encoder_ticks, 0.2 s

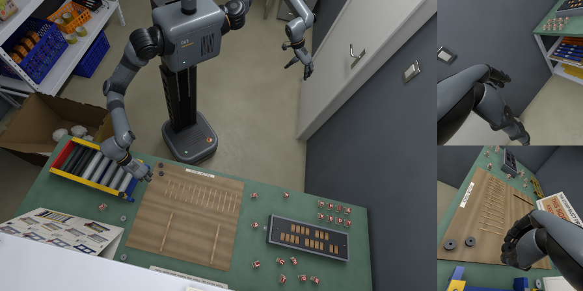R joints -14 38 22 112 61 -74 -29, 442 -473 139, 0 1 -100, 92 38 1, 19, tips 17 29 124, 25 64 125, 6 65 124, -13 42 58. L joints 88 138 -97 128 -100 50 -139, 399 442 324, 0 0 -100, -90 -43 0, 96, tips 17 13 122, 29 -106 123, 6 -107 125, -18 -107 121. Torso joints 799. Base. Camera 855 -434 1178, -32 30 -90, 54 84 9
1884,2478,2302,3319,2740,1203,1714,19,17,29,124,25,64,125,6,65,124,-13,42,58,3047,3621,948,3506,905,2617,462,96,17,13,122,29,-106,123,6,-107,125,-18,-107,121,799,0,0,2048

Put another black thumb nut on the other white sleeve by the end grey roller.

1829,2481,2351,3345,2837,1154,1592,4,18,37,122,25,61,124,6,61,123,-13,42,58,3048,3621,949,3506,906,2618,461,96,17,13,122,29,-106,123,6,-107,125,-18,-107,121,798,0,0,2048
